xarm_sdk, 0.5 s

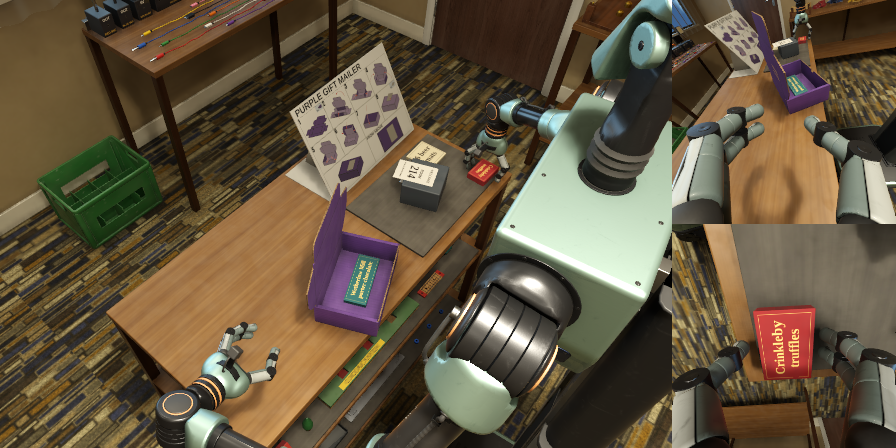R 350 -638 849, 0 0 -100, 99 -14 0, 77, tips 0 -48 145, 12 46 146, -12 46 146. L 467 247 1037, 7 -91 -41, -97 4 -24, 44, tips 0 31 145, 12 -30 147, -12 -30 147. Base. Camera 62 586 2010, 36 -53 -77, -83 -56 0
right.set_servo_cartesian([350.3, -637.8, 849.4, 179.8, 0.1, 81.8])
right.set_gripper_position(518)
right.move_thumb(0.0, -47.7, 145.4)
right.move_index(11.5, 46.3, 146.3)
right.move_middle(-11.5, 46.1, 146.4)
left.set_servo_cartesian([467.0, 247.2, 1037.4, -149.4, -61.9, -119.7])
left.set_gripper_position(298)
left.move_thumb(0.0, 31.3, 145.4)
left.move_index(11.5, -30.0, 146.8)
left.move_middle(-11.5, -29.9, 146.9)
base.move(0.0, 0.0, 0.0)

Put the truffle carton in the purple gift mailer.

right.set_servo_cartesian([350.7, -637.7, 849.1, 179.8, 0.1, 81.8])
right.set_gripper_position(269)
right.move_thumb(0.0, -30.8, 145.5)
right.move_index(11.5, 29.7, 146.4)
right.move_middle(-11.5, 30.0, 146.5)
left.set_servo_cartesian([467.2, 247.1, 1037.3, -149.3, -61.8, -119.8])
left.set_gripper_position(303)
left.move_thumb(0.0, 31.6, 145.5)
left.move_index(11.5, -30.9, 146.8)
left.move_middle(-11.5, -30.9, 147.0)
base.move(0.1, 0.1, 0.0)
